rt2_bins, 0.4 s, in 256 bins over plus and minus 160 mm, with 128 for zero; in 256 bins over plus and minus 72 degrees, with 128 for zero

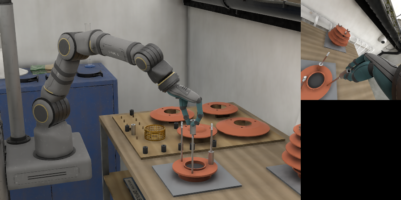R 419 -410 197, 10 4 -99, 77 -64 6, 7, tips 12 30 106, 19 53 107, 3 45 104. Base. Camera -35 -1578 628, 26 92 -28, 96 -28 -1

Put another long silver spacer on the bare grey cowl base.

0 128 128 118 132 126 128 255 128 128 128 128 128 128 128 128 128 128 128 128
